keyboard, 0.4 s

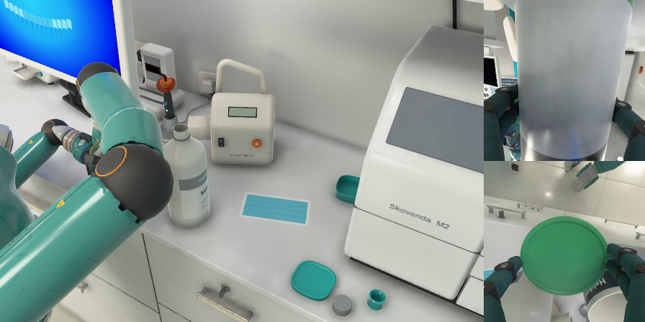R -240 612 690, 2 100 9, -95 -1 30, 107, tips 0 -63 146, 12 61 147, -12 62 147. L -290 697 833, 86 5 -51, 51 1 86, 98, tips 0 60 146, 12 -54 147, -12 -55 147. Camera 801, 0 63 77, 100 0 0

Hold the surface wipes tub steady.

R> a43 r17 w36 q8 x14 L> d9 f3 s16 e1 x15
